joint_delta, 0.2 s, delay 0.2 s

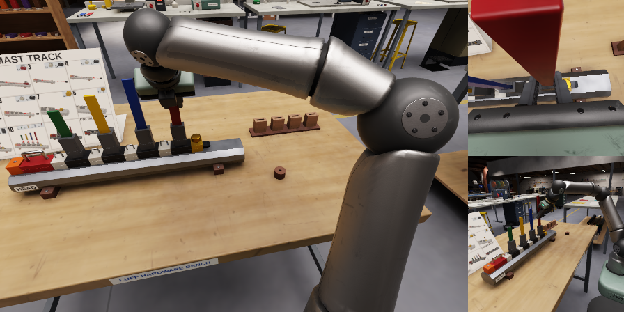R joints -138 -35 -76 94 -67 76 64, 541 198 1061, 61 2 -79, 2 -100 0, 23. Torso joints 309. Base. Head -10 41. Camera 16 136 1329, 74 -13 -66, -17 -99 0

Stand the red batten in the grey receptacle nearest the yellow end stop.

R501493499517490493513490 B500500500
